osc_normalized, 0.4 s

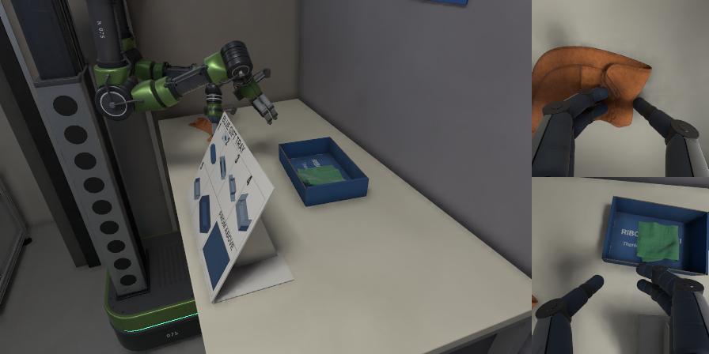R 462 -224 201, 50 0 -87, 16 -98 9, 42, tips 0 -30 145, 12 29 147, -12 29 146. L 343 64 23, 6 14 -99, -40 -90 -15, 32, tips 0 25 146, 12 -24 147, -12 -24 147. Base. Camera 156 -1223 625, 24 81 -53, 95 -30 -4

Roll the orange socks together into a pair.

[0.000, 0.000, 0.000, 0.000, 0.000, 0.000, 0.32, 0.000, 0.000, 0.000, 0.000, 0.000, 0.000, 0.000, 0.000, 0.000, 0.009, 0.027, 0.000, 0.016, -0.007, 0.000, 0.72, 0.000, -0.052, 0.001, 0.000, 0.039, -0.001, 0.000, 0.052, 0.000, 0.000, 0.000, 0.000]
